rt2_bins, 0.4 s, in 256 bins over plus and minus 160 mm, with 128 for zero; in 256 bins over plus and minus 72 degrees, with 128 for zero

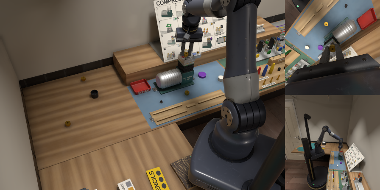R 372 -334 199, 0 0 -100, 88 47 0, 20. Base. Camera 79 685 964, 32 -63 -71, -89 -46 1

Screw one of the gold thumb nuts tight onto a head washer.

0 128 128 122 128 128 128 255 128 128 128
